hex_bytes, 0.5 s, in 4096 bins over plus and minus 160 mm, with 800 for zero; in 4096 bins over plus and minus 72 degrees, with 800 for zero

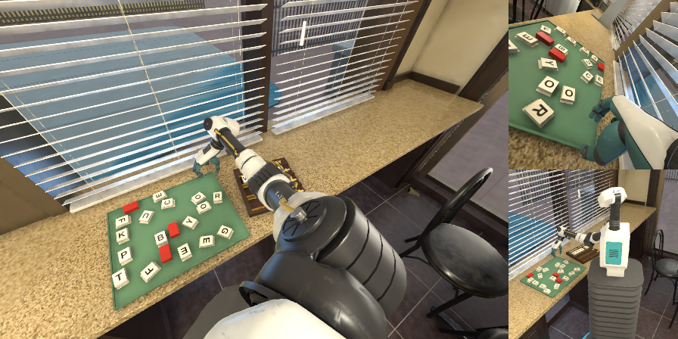R -196 618 573, -1 100 0, -94 -1 -35, 49, tips 15 15 124, 23 79 125, 6 79 125, -10 40 66, -22 39 59. Base. Head -56 46. Camera 676, 0 72 69, 100 0 0

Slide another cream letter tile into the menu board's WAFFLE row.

8018168038008008007C180080080080080080080080080080080080080080080086A931977800800
